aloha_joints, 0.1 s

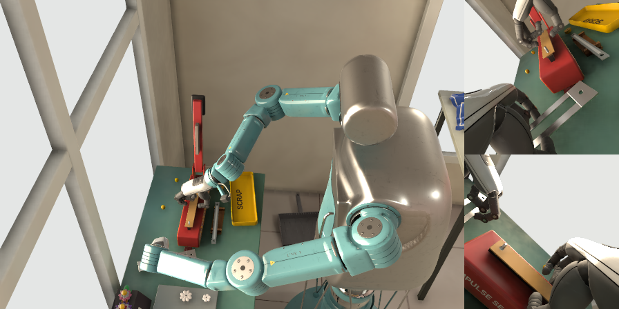R joints 73 29 -91 99 25 -71 82, 548 -97 863, 9 0 -100, 100 1 9, 20, tips 17 22 107, 17 71 108, 6 43 74. L joints 70 11 -73 33 104 -56 -65, 599 92 813, -6 -4 -100, -33 94 -2, 18, tips 17 -24 106, 17 -69 108, 6 -45 63. Torso joints 319. Base. Camera 309 914 2119, 8 -71 -70, -99 -11 0
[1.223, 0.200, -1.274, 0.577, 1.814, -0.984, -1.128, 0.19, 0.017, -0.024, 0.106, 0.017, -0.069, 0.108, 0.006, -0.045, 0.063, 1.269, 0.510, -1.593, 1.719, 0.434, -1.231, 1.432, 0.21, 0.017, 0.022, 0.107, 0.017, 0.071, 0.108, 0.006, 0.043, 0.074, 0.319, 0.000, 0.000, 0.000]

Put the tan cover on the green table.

[1.224, 0.201, -1.275, 0.579, 1.814, -0.984, -1.127, 0.03, 0.017, -0.030, 0.104, 0.018, -0.061, 0.105, 0.006, -0.045, 0.063, 1.267, 0.509, -1.594, 1.717, 0.433, -1.228, 1.432, 0.12, 0.018, 0.028, 0.107, 0.018, 0.065, 0.108, 0.006, 0.043, 0.074, 0.319, 0.000, 0.000, -0.001]
